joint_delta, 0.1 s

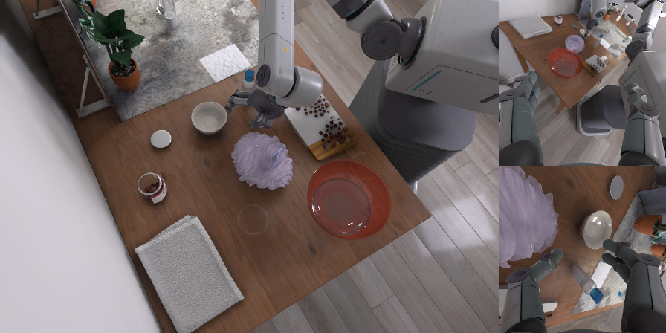R joints 49 125 -31 126 -93 89 -62, 377 -553 136, -8 -53 -85, -13 -84 53, 59, tips 0 -39 145, 12 37 146, -12 38 146. L joints 99 40 -41 92 -53 93 -109, 518 85 401, -21 -81 -55, -95 4 30, 126, tips 0 75 145, 12 -74 147, -12 -74 147. Torso joints 101. Camera 887 -451 950, -41 -5 -91, -26 96 6

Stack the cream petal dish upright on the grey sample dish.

R487492553505524538514501t500499500i500500500m500500500 L501500500500500500500500
